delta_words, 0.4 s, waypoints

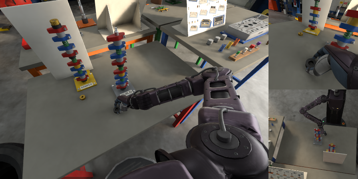R -90 534 284, -44 87 -24, -48 0 88, 16, tips 14 19 105, 12 60 105, 6 36 61, -8 34 54, -18 33 49. Base. Head -28 52. Camera 1266, 0 79 61, 100 0 0

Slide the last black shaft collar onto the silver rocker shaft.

R up 16 away 1 cw 1 close 16t499509498i501492498m500500496r500500497l501501497 B500500500 E500500
